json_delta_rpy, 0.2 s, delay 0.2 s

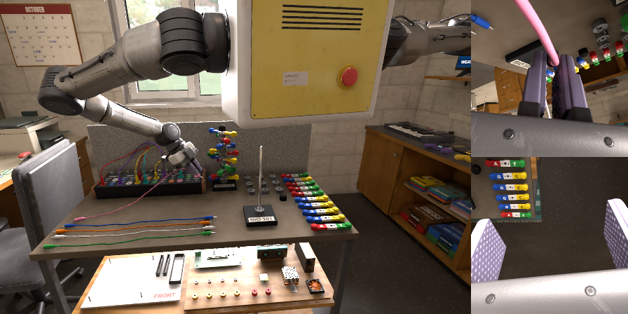R 366 -420 471, 0 0 -100, 0 -100 0, 94. L 354 207 148, -11 -53 -84, 67 -67 33, 10. Camera -514 268 528, 91 -23 -36, -25 -97 -1

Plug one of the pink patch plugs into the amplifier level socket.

{"left": {"position": {"x": 18.3, "y": -1.8, "z": 10.2}, "rotation": {"roll": 4.1, "pitch": -5.7, "yaw": -5.2}, "grip": 0.00}}
